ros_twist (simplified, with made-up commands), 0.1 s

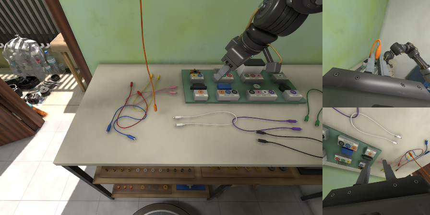R 538 -203 221, 26 22 -94, -66 75 0, 36. L 492 56 520, 42 -91 0, -91 -42 0, 11. Base. Camera 127 0 535, 64 0 -77, 0 -100 0

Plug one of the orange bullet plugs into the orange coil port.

right_twist: {linear: {x: 0.000, y: 0.000, z: 0.000}, angular: {x: 0.00, y: 0.00, z: 0.00}}
right_gripper: {position: 0.036}
left_twist: {linear: {x: -0.005, y: -0.067, z: -0.082}, angular: {x: 0.01, y: 0.00, z: -0.14}}
left_gripper: {position: 0.000}
cmd_vel: {linear: {x: 0.000, y: 0.000}, angular: {z: 0.00}}
